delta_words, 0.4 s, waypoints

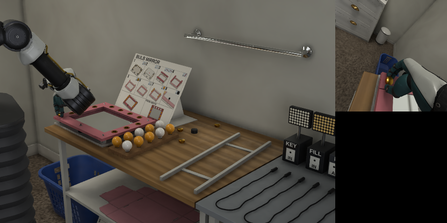R -504 721 2008, 0 100 0, -46 0 89, 23, tips 15 26 124, 24 63 126, 6 64 126, -10 40 66, -22 39 59. Base. Camera 779, 0 34 94, 100 1 0

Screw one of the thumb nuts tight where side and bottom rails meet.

R right 0 cw 4 close 19t503528490i498488495m499488494r500500497l501501498 B500500500
